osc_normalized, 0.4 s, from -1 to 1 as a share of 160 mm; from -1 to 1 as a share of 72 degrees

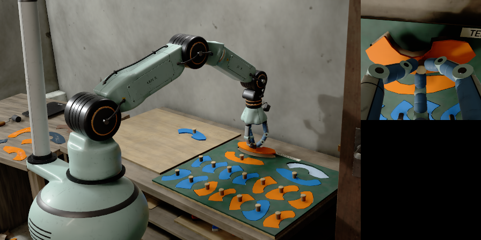R 655 -40 56, 0 0 -100, -44 -90 0, 11, tips 0 -13 146, 12 7 146, -12 6 146. Base. Camera -707 -1081 817, 64 68 -36, 71 -70 -6

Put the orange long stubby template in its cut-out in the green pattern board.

[0.003, 0.001, -0.089, -0.002, -0.005, -0.007, 1.00, 0.000, 0.000, 0.000, 0.000, 0.000, 0.000, 0.000, 0.000, 0.000, 0.000, 0.000, 0.000]
